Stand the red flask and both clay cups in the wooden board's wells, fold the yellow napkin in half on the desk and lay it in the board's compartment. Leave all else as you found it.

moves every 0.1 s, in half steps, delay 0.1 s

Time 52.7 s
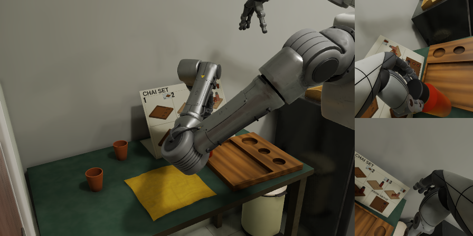C524 R570543562500600500455500590104t509490633i525612635m507613635r489613631e659511574 L526621536499600500455500411025t516467632i524429633m506422635r489425631e502604433

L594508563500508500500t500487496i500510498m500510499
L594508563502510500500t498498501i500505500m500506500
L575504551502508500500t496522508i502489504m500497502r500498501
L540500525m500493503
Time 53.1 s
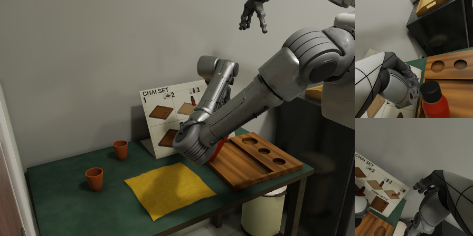C524 R570543562500600500455500590104t509490633i525612635m507613635r489613631e659511574 L545622550499600500449499414000t519450627i524439632m506435633r489429630e510607451

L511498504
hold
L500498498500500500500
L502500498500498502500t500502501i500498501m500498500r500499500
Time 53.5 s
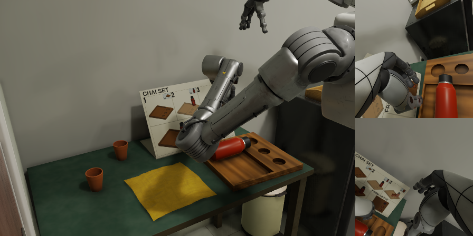C524 R571543562500600500455500590104t509490633i525612635m507613635r489613631e659511574 L547622551499600500449500414027t515471634i525428635m506428635r489427631e512608455

L504506491500492502500t499505501i500495501m500495500r500495500
L509514482503484504500t499508500i500492500m500492500r500492500
L511522473503476507500t498510500i500490500m500490500r500490500
L513528471504470509500t498511500i500489500m500489500r500489500
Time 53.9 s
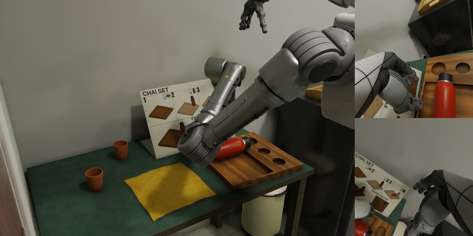C524 R571543562500600500455500590104t509490633i525612635m507613635r489613631e659511574 L548624550497600501456500410039t514477634i525421636m507421636r489421632e513610453

L515532473504468511500t498511500i500489500m500488500r500489500
L516534477502466512500t498511500i500489500m500488500r500489500
L519534482502466512500t498511500i500489500m500489500r500489500
L518534488502466512500t498511500i500489500m500489500r500489500
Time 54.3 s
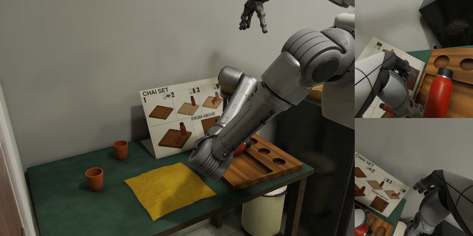C524 R571543562500600500455500590104t509490633i525612635m507613635r489613631e659511574 L550631544490599502479499402067t512491635i525407636m507407636r489407632e521618446

L519534494500466512500t498511499i500489499m500489499r500489500
L518532499500466512500t498511499i500489500m500489500r500489500
L519532504500464512500
L518530509498464513500m500496500
